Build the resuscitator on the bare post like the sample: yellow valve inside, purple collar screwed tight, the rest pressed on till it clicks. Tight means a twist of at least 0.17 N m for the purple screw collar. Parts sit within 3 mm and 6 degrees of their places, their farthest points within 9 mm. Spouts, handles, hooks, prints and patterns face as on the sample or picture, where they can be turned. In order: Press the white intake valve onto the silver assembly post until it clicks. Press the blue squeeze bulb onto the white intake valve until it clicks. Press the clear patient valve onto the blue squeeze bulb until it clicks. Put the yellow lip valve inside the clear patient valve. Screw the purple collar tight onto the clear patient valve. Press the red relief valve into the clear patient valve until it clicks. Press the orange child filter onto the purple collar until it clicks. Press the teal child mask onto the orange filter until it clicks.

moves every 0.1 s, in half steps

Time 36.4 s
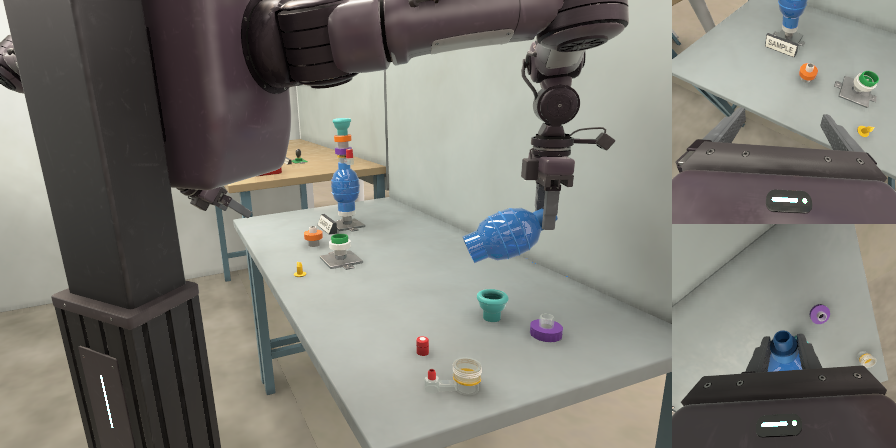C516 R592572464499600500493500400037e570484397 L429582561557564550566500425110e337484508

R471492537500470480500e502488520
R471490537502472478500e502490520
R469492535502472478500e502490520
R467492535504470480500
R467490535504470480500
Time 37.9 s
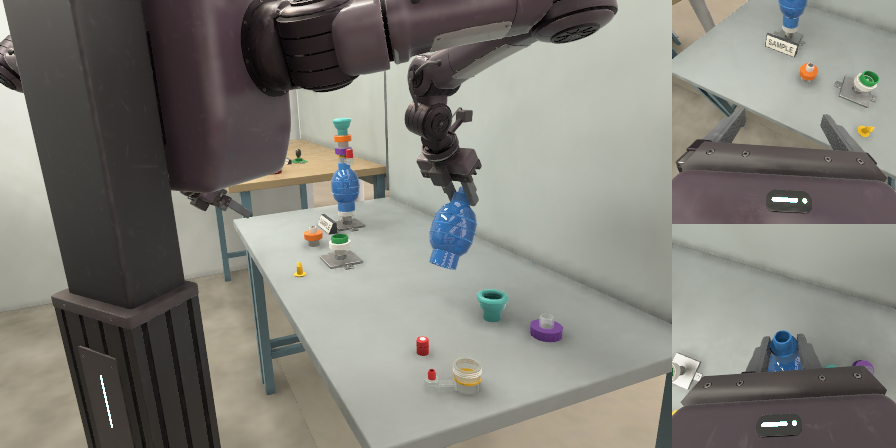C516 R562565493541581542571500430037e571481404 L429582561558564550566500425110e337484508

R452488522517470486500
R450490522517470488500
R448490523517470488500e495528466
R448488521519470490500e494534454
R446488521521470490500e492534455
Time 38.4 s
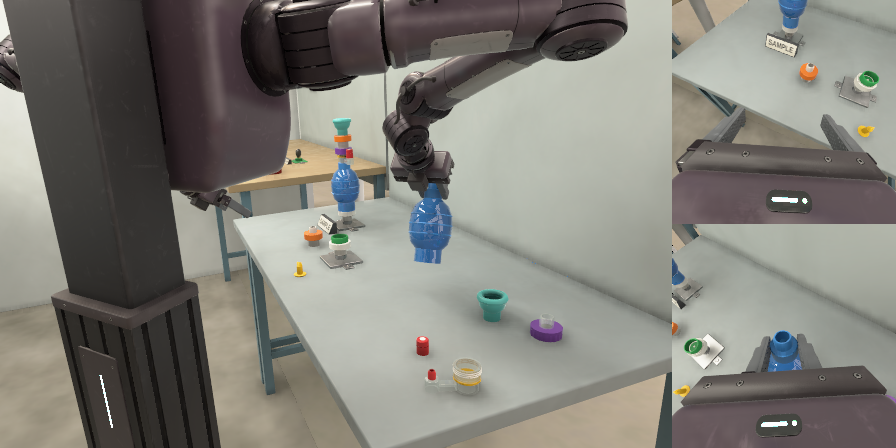C516 R548563499535567565588500452037e570487395 L429582561558564550566500425110e337484508

R446486521521470492500e493532462
R448486521521470492500e494528478 Le496508496
R446488521522470494500e495526492
R448486521524470494500e501520508
R448488521524470496500e501522512
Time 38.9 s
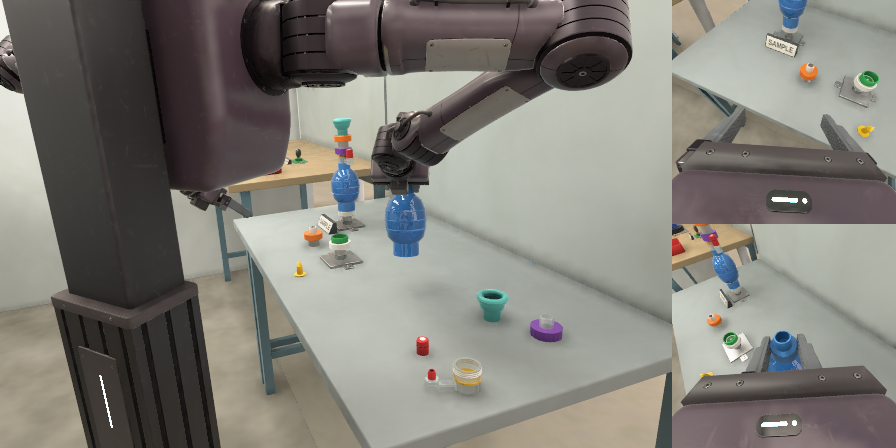C516 R533559505518550585598500479037e569495391 L429582561558564550566500425110e337484507

R457488516518476496500e501520510
R467490509514482499500e501514510
R482494504508490499500e501506506
R494498499e500502502
Re500502502
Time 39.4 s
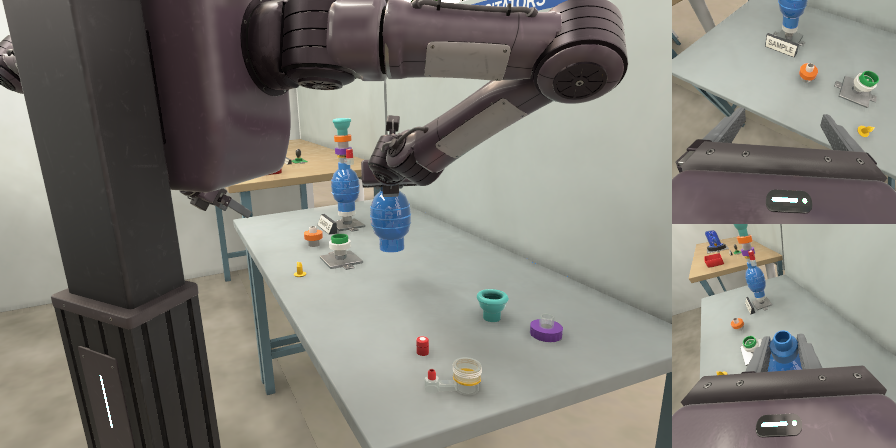C516 R526558508507541591600500492037e569498392 L429582561558564550566500425110e337484508

hold
R498498500
R483500515504500500500
R469500533506500499500
R461502541506500499500
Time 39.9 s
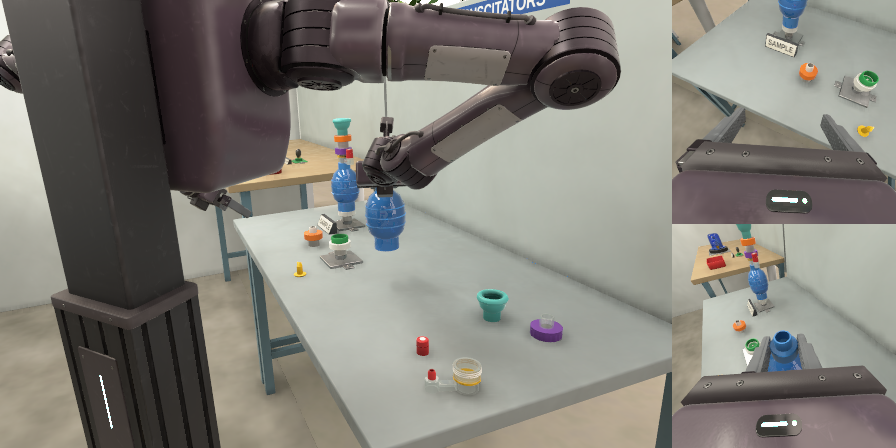C516 R522558512507539592600500493037e570500399 L429582561557564550566500425110e337484508

R458500544506500499500
R455500542506500499500
R457500542506500499500
R457498542506500499500
R457500542506500499500e482524572
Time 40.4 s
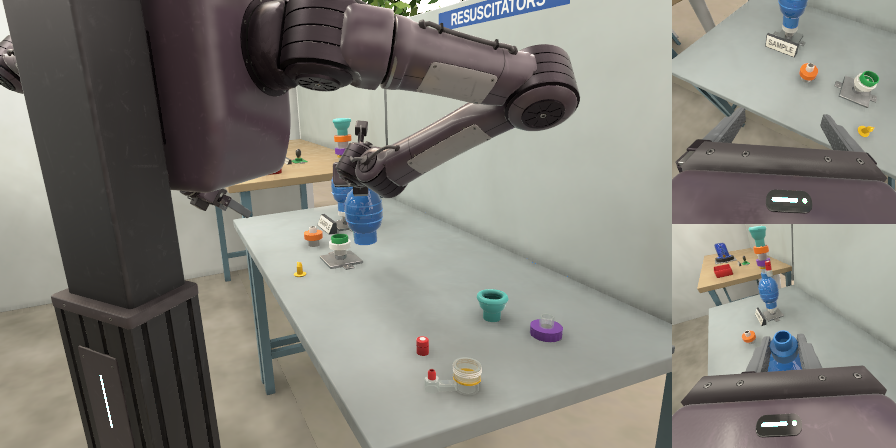C516 R511559525507534594600500492037e568509420 L429582561558564550566500425110e337484508

R457500542508500499500e478522570
R458500544508500499500
R457500542506500499500
R461502539506500499500
R471506531
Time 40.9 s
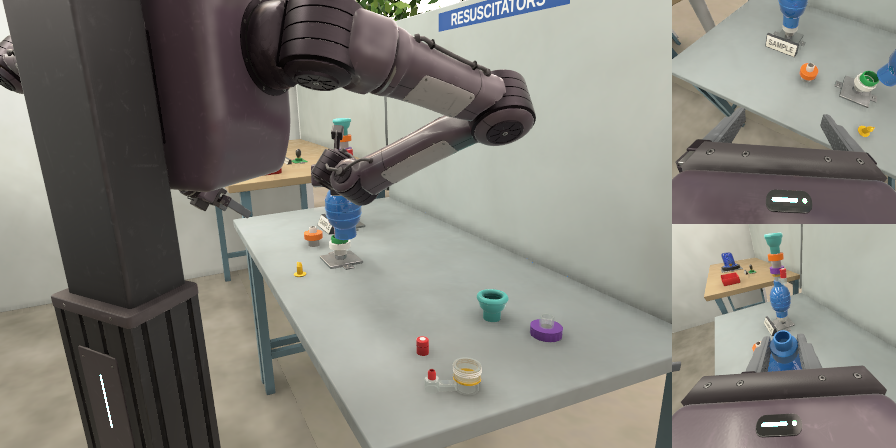C516 R499559538507528596600500492037e560516437 L429582562558564550566500425110e337484508

R482510522504500500500
R491508515
R499506510
R503502508
R503500506
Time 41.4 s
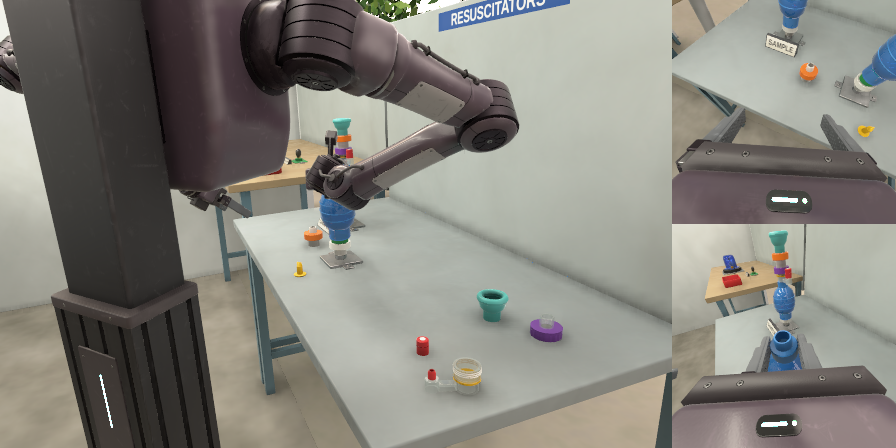C516 R496562543507527596600500492037e557518441 L429582561558564550566500425110e337484508

R502500504
R502500504500500498500
R501502512494500499500
R502504520486500501500
R504504520482500502500
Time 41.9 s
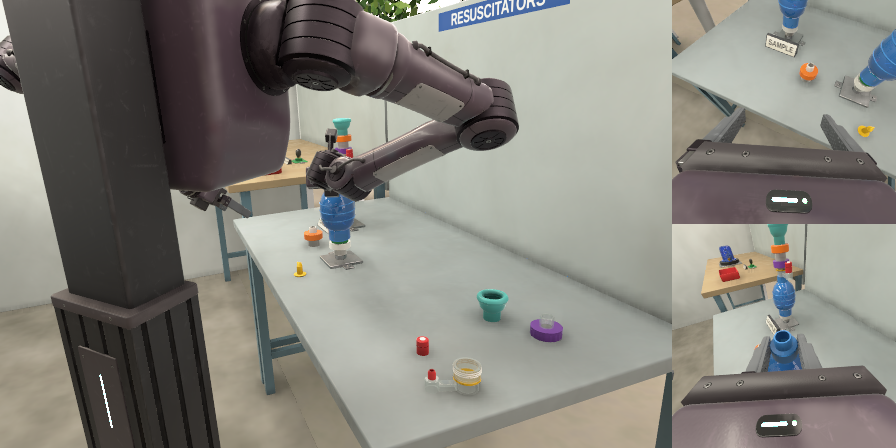C516 R496563546507533594600500492037e558518441 L429582561558564550566500425110e337484508

R503502516482500502500
R503500508
hold
hold
R500498496500500498500
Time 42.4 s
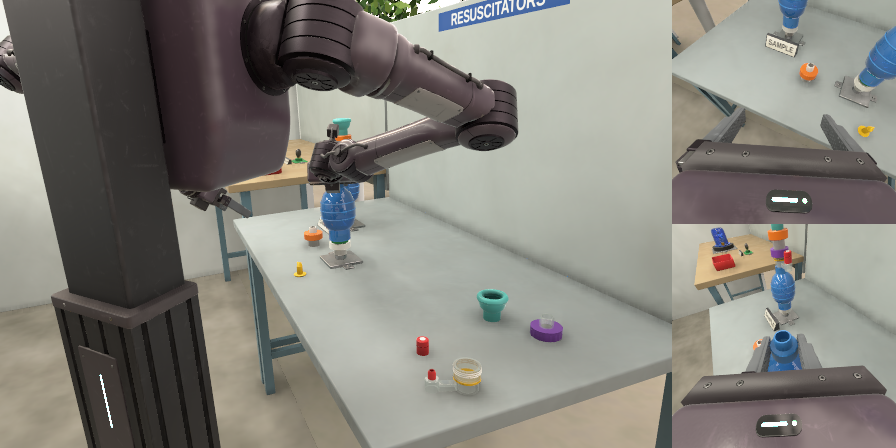C516 R497563549507541591600500492037e558518440 L429582561558564550566500425110e337484508

hold
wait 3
R504498496
R505498494
hold
R503498494498500498500
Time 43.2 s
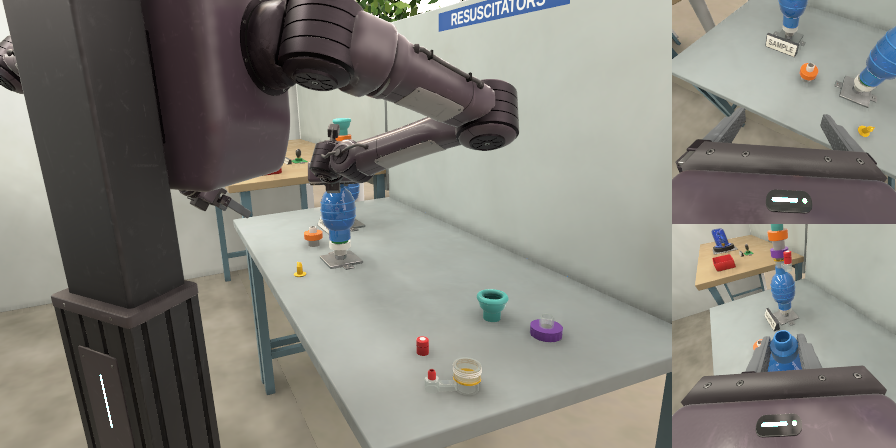C516 R497563549506541591600501493037e558518440 L429582562558564550566500425110e337484508

hold
hold
R502508496
R501516494
R501520492498500498500
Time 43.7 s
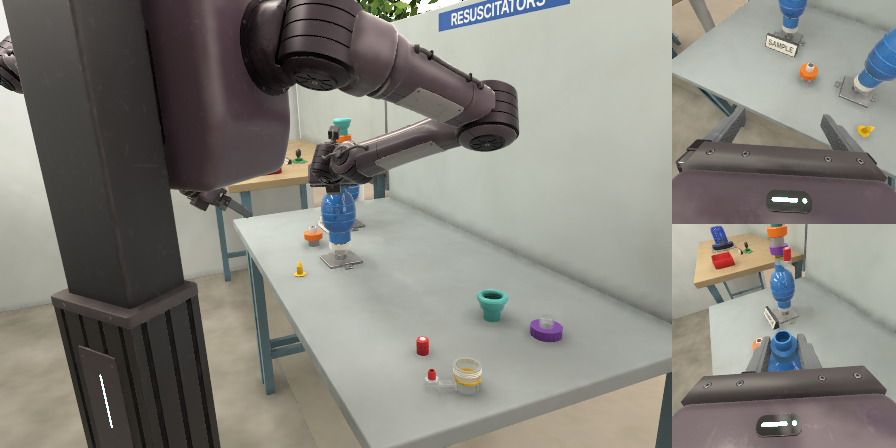C516 R497565548506541591600501493037e558519440 L429582561558564550566500425110e337484508

R501520492494500499500
R501528492
R501534492490500499500
R501538492
R501542492
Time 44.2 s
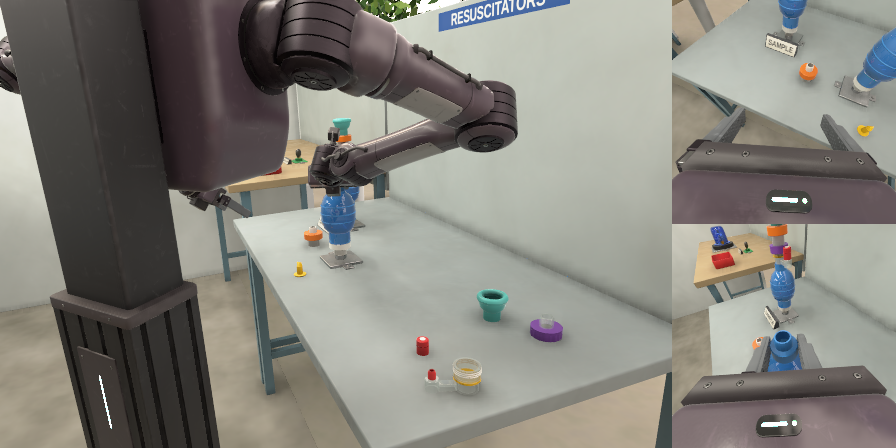C516 R497565548507541591600501492037e558519440 L429582561558564551566500425110e337485507

R503542492488500499500
hold
hold
hold
R503530492492500499500
R503520494494500499500
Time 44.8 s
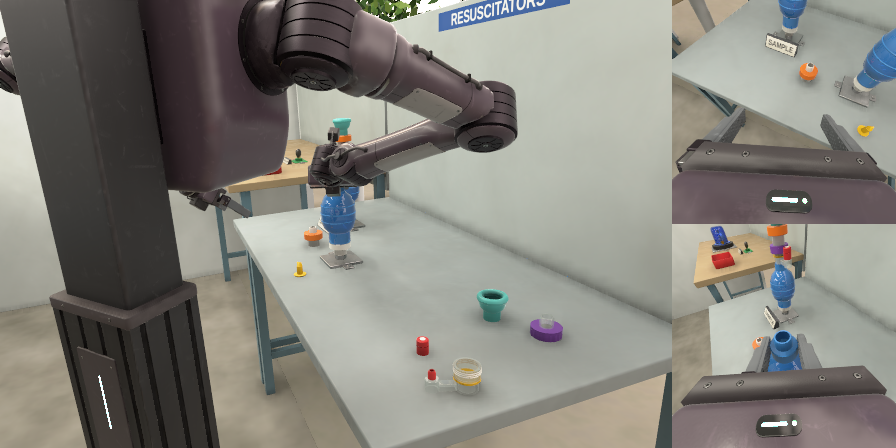C516 R497565548507541591600501492037e558519440 L429582561558564551566500425110e337485507

R504510496496500498500
R502500496500500498500
R502496496
R502494496
hold
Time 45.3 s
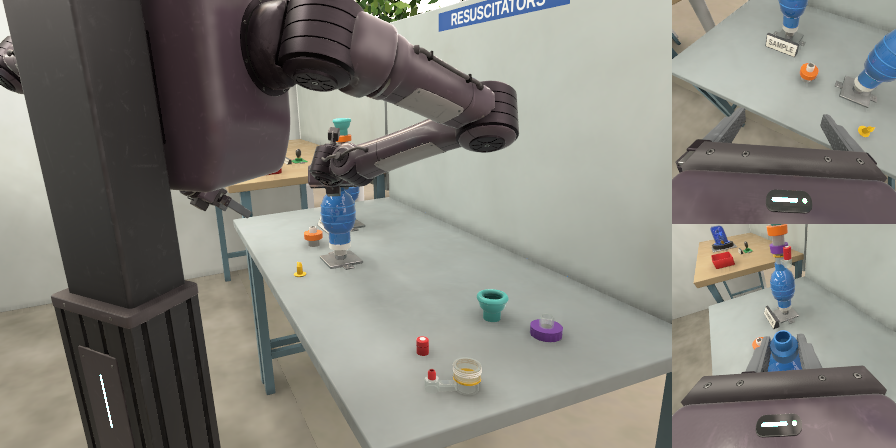C516 R497565548507541591600501493037e558519440 L429582562558564550566500425110e337484508

hold
R502496496
R502500496500500498515
hold
hold
hold
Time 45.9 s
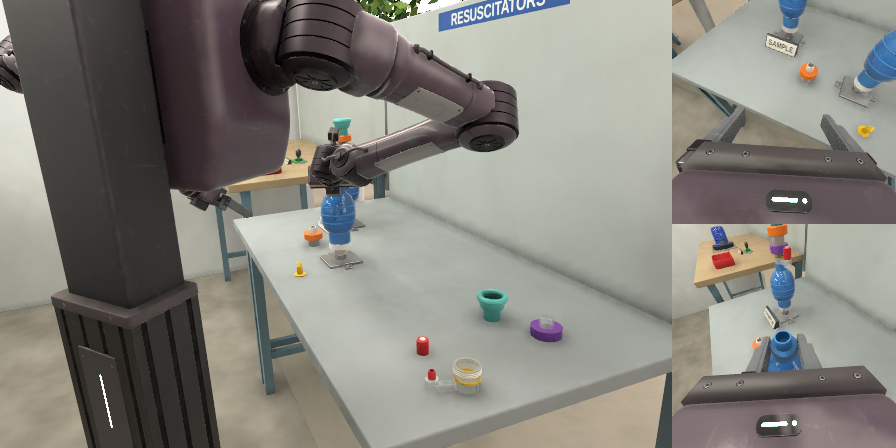C516 R497565548507541591600501493038e558519440 L429582561558564550566500425110e337484508

hold
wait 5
R500500498
hold
hold
hold
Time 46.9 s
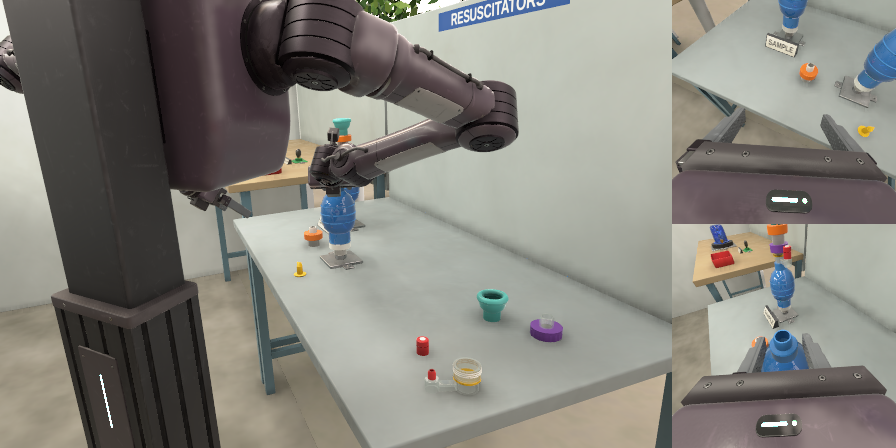C516 R497566548507541591600500493052e558519440 L429582561558564550566500425110e337484508

R498474480
R499450462
R506438449500502500500
R515444442498506500504
R547476438496516500500
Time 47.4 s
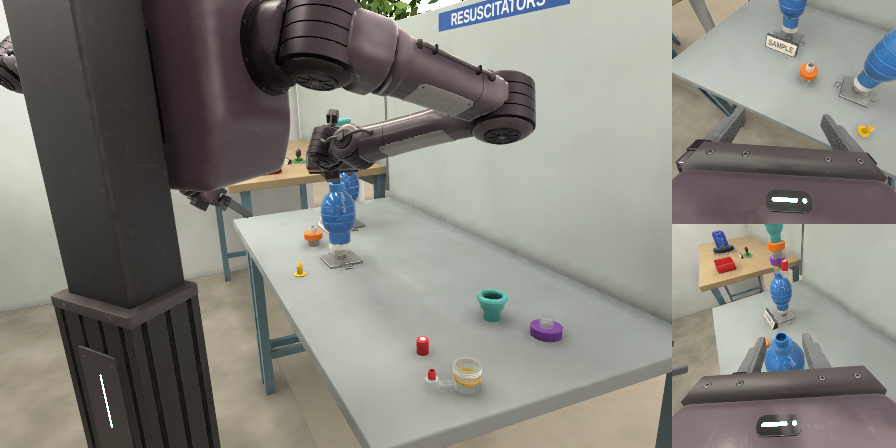C516 R498554538509542590600500491052e563515433 L429582561558564550566500425110e337484508

R577510437494526501500
R591528436494530503500
R593532436494530503500
R593532436494530503500
R591532434494532503500
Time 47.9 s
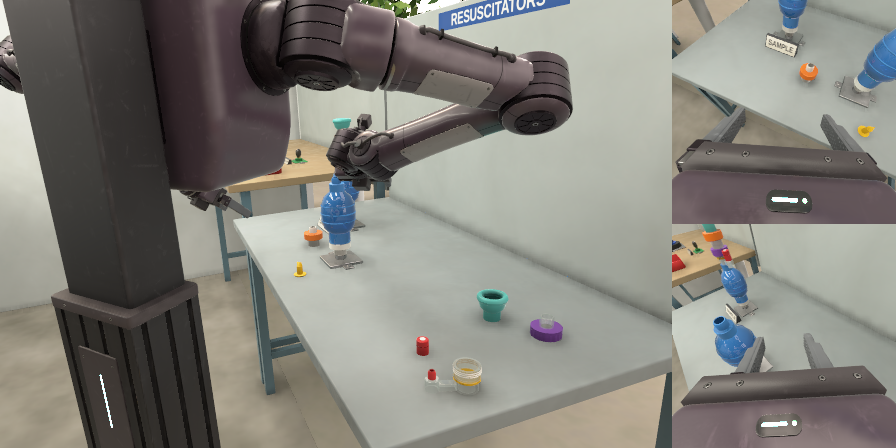C516 R522560521531548582594501465056e568510418 L429582561558564550566500425110e337484508

R590532432494532503500
R588532428494532503500e506480455
R584532424494530503500e506482457
R580532423494532503500e500488456
R575532419492532505500e502490452
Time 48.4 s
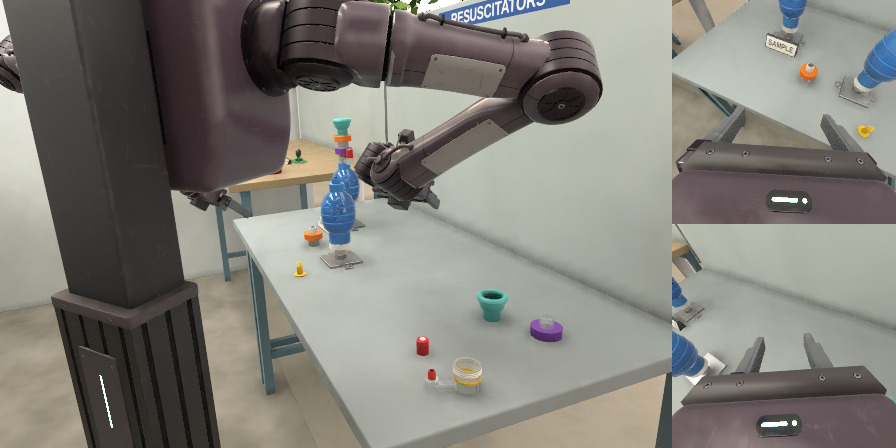C516 R546569501552553567579500438056e570505405 L429582561558564550566500425110e337484508

R571532416494532505500e496492450
R568532410494532505500e493490446
R564534408494532505500
R560532406496532504500
R556532403497530506500
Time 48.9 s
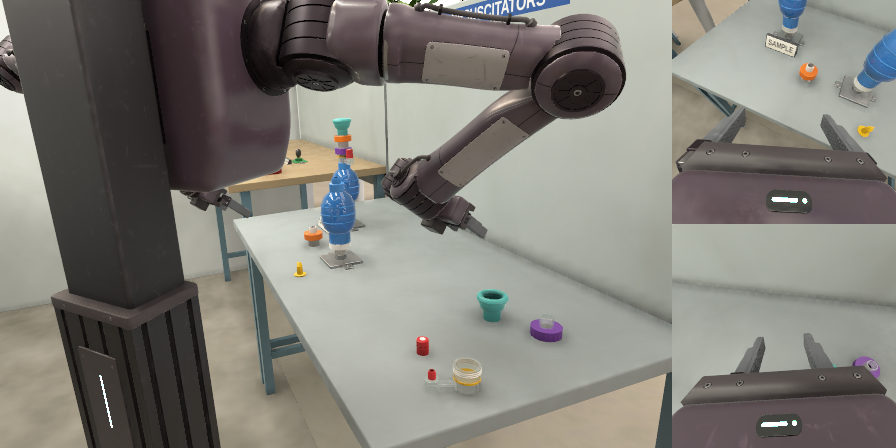C516 R565578477566559546557500418056e568502390 L429582561558564550566500425110e337484508

R552530401497530506500
R546530400497532506500
R544532400497530506500
R543532398497530506500
R541530398497530506500
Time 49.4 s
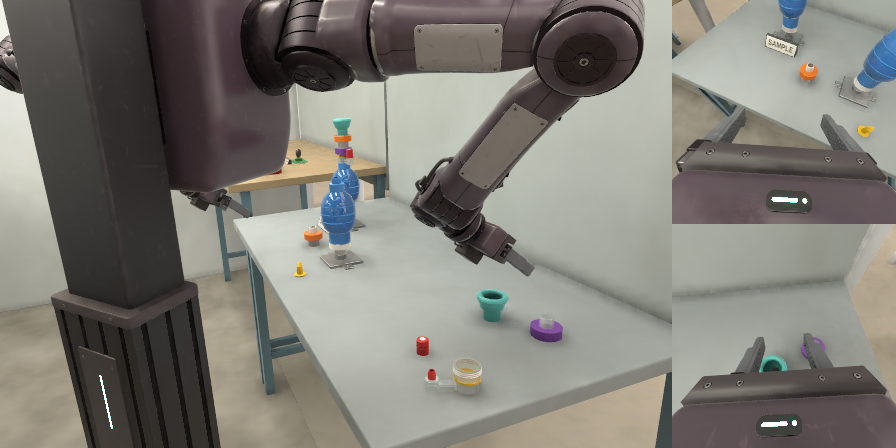C516 R579587449573565523530500405056e562494374 L429582561558564550566500425110e337484508

R540528402499530506500
R533524419499524506500
R523518440498518504500
R511510467500510502500
R503502488
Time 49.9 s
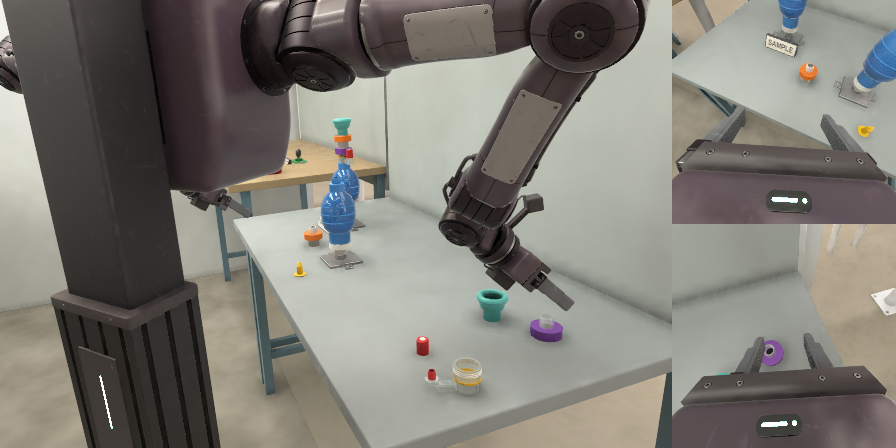C516 R587593431573568508511500401056e558489367 L429582561558564550566500425110e337484507

hold
hold
hold
R498500500
B499504496
B496514486
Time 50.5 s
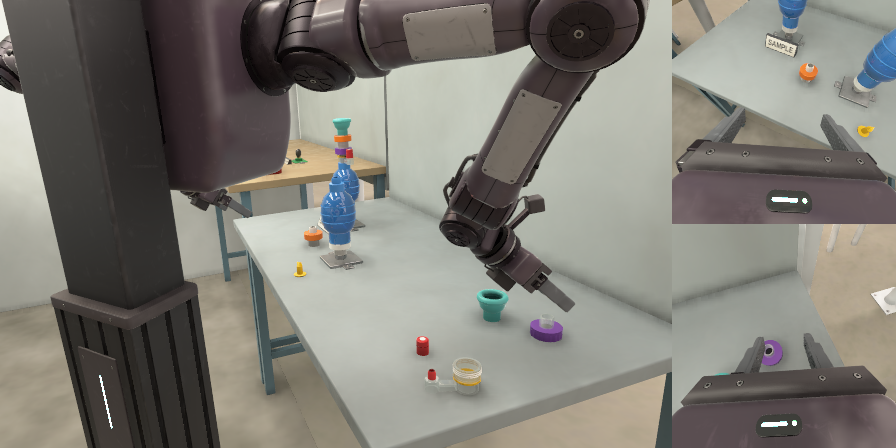C516 R587593430573568508511500401056e557489366 L429582561558564550566500425110e337484508

B492528471
B489541458
B487550450
B486554446
B487553445
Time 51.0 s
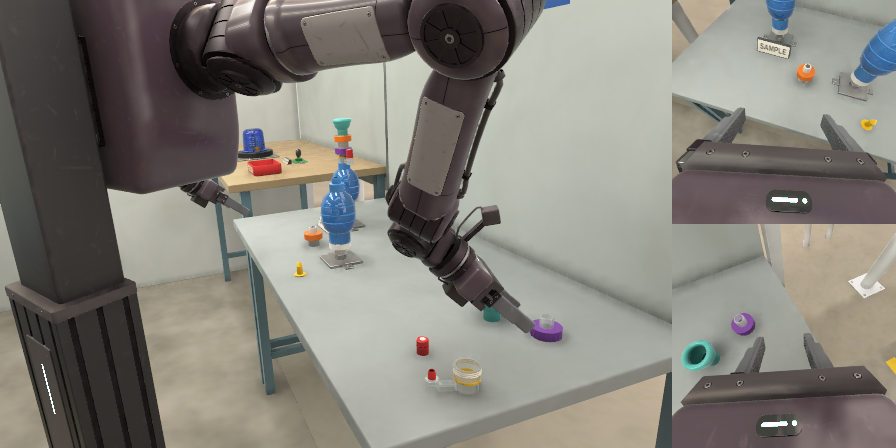C516 R563593413573568496495500400056e525489355 L429582568565564540553500415110e330484530

B488549449
B490540459
B493527472
B497512486
hold
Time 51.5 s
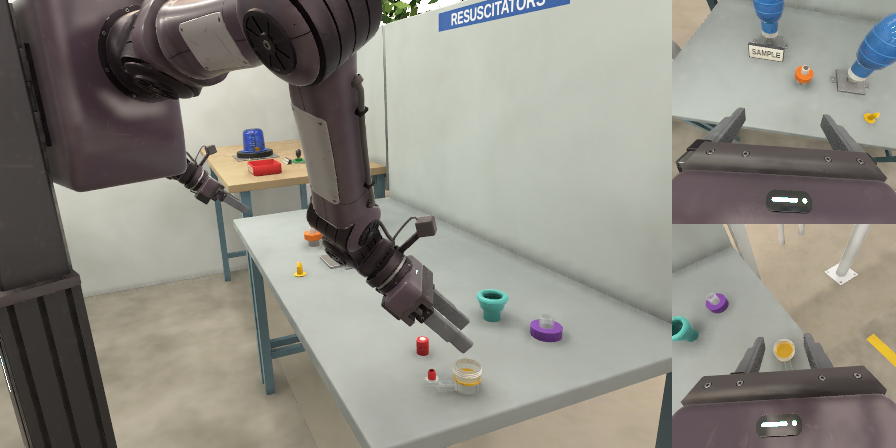C516 R542593403572568486481500402056e496489350 L430582575570564531541500409110e327485550

hold
hold
hold
hold
hold
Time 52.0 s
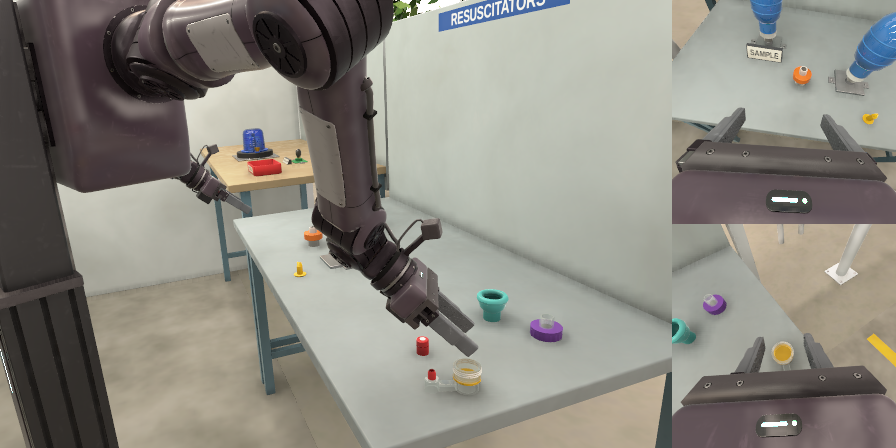C516 R543593402572568486481500402056e497489349 L431582574570564531541500409110e327484550

hold
hold
hold
R500522500
R502546504
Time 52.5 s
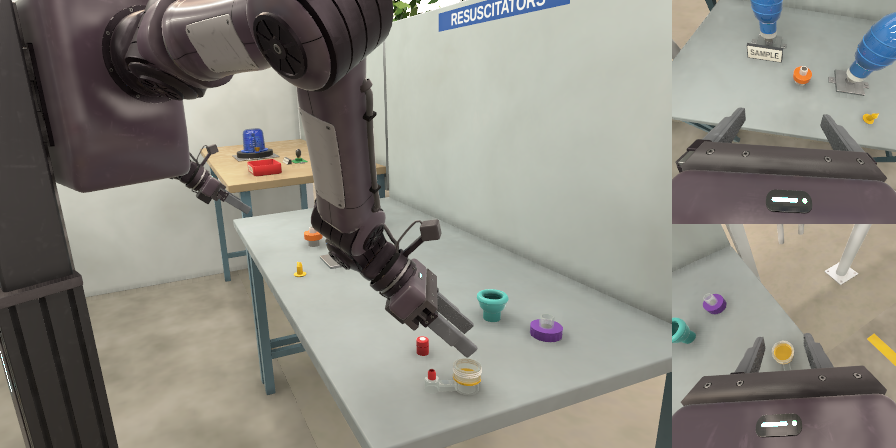C516 R543595402572568486481500402056e498490351 L431582574570564531541500409110e327484550

R504556504
R506554503
R506546499500498500500
R504536498
R500520498
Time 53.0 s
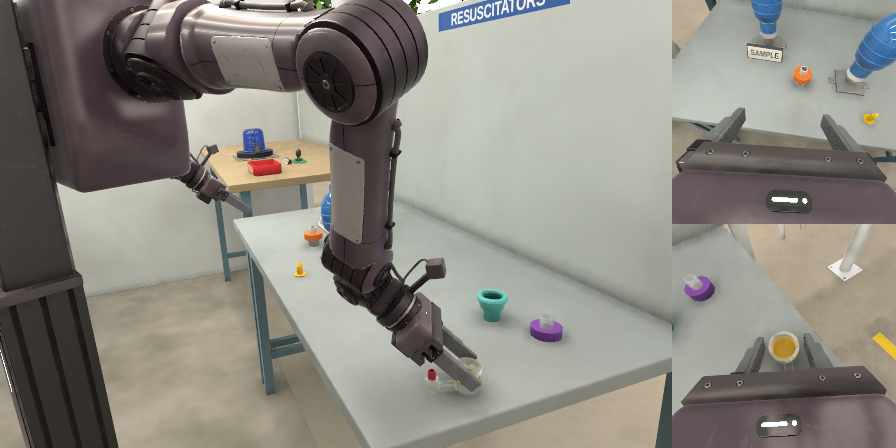C516 R545609403572568487482500402056e505498359 L431582574570564531541500409110e327484550

hold
hold
R498498498500500500460
R500498500500500500460
R500498500500500500460
hold
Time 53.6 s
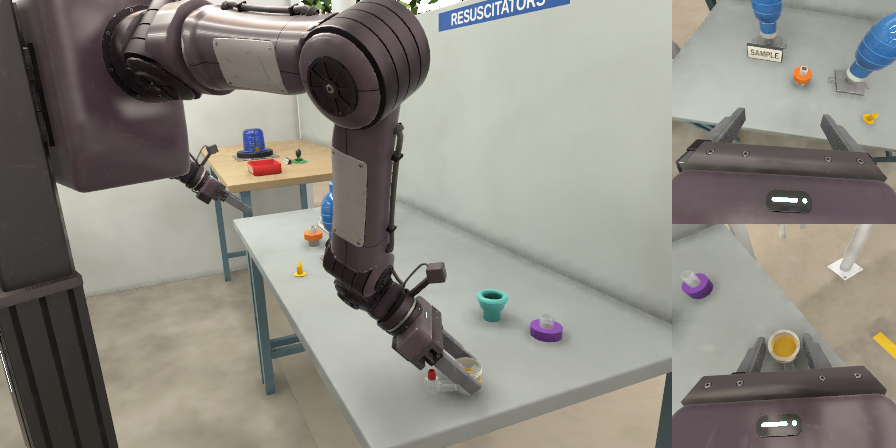C516 R545610403572568487482500402046e506498359 L431582574570564531541500409110e327484550

R498498498500500500460
R498498498500500500490
R498498498500500500490
R498498500502500500490
hold
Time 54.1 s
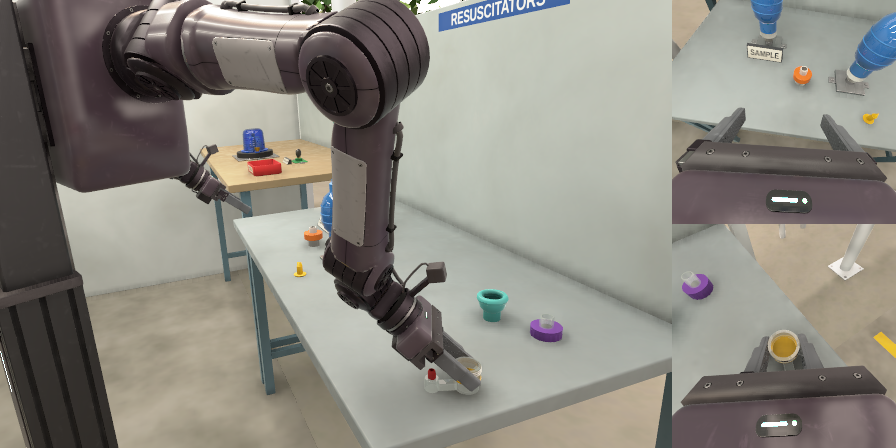C516 R545610403572568487482500402039e506498359 L431582574570564531541500409110e327484550

R498500498500500500500
hold
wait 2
R495474510500496500500
R490450525500490500500
R484448550500478500500
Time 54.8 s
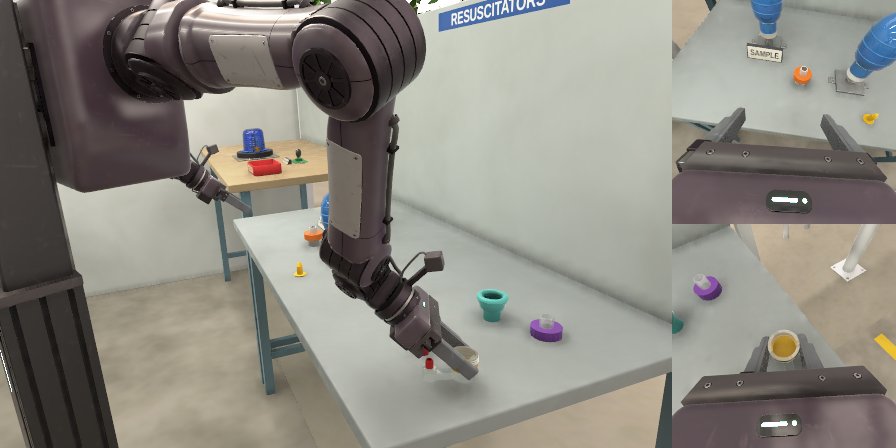C516 R544605406572568489486500401039e504496356 L431582574570564531541500409110e327484550

R478458574500468500500
R475462586500464498500
R473464587500462498500
R473466585500462500500
R471464585502464500500
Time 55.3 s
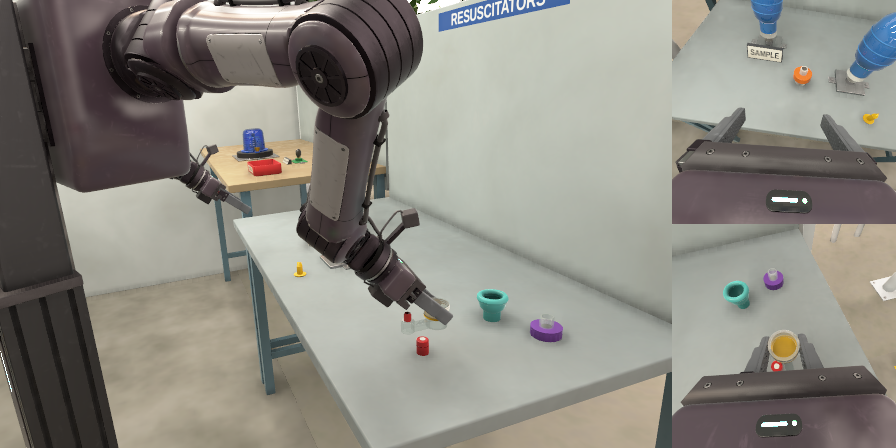C516 R538594428572568514519499402039e504496357 L431582574570564531541500409110e327484550

R471464587502464500500
R471464585500462500500
R471464585500462500500
R469464585500464500500
R469464583500464500500
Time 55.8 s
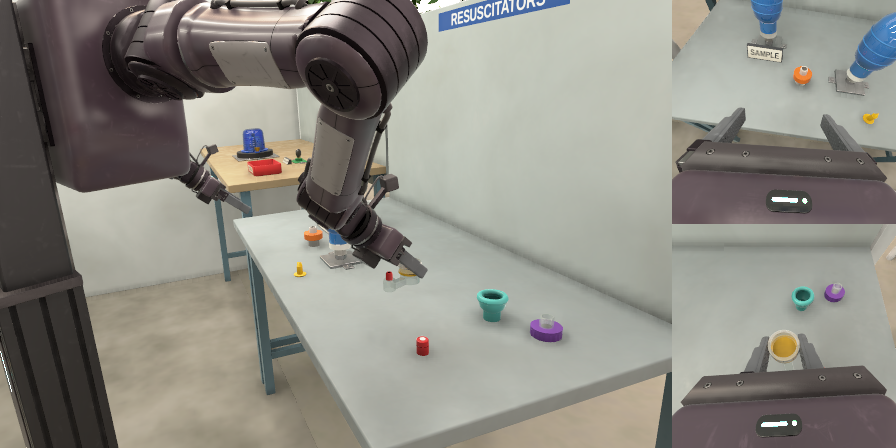C516 R530584453563568538552499415039e506496358 L431582574570564531541500409110e327484550

R469466583500464500500
R469464583502464502500e520500524
R469464583502462502500e523498530
R469464581500462500500
R467464581500464500500
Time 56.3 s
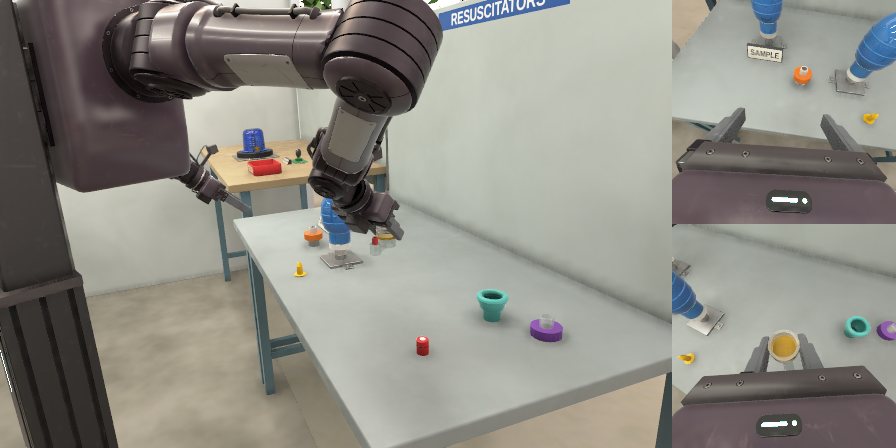C516 R521574476545568558579500438039e511496365 L431582574570564531541500409110e327484550

R467464581500464500500
R469464581500464500500
R469464581500464500500
R467462581500464500500
R467462579500462500500e527492562
